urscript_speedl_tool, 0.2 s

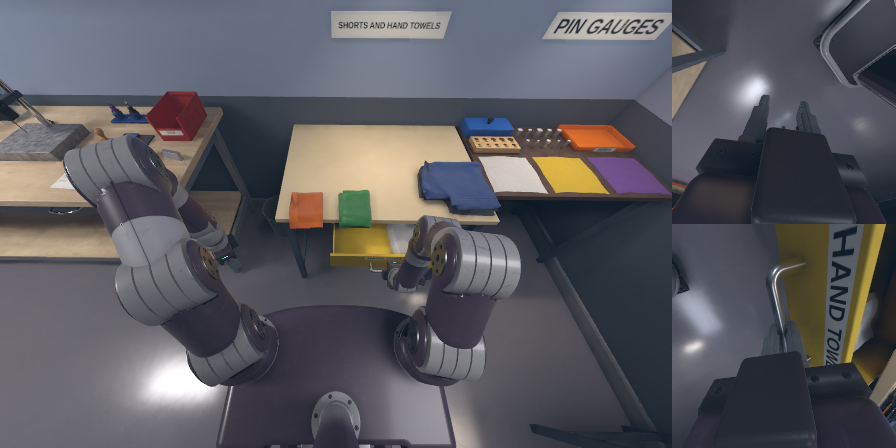R 223 891 358, 1 86 52, 0 -52 86, 12. L -348 700 321, 0 100 1, 58 1 -82, 41. Base. Head 0 56. Camera 1592, 0 83 56, 100 0 0

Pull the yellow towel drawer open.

speedl(in_tool([0.003, -0.118, -0.062, 0.26, -0.01, 0.00]), a=5) # right
rq_move(255) # right
speedl(in_tool([0.000, 0.000, 0.000, 0.00, 0.00, 0.00]), a=5) # left
rq_move(145) # left
set_base([0.000, 0.000, 0.00])
set_head([0.00, 0.00])
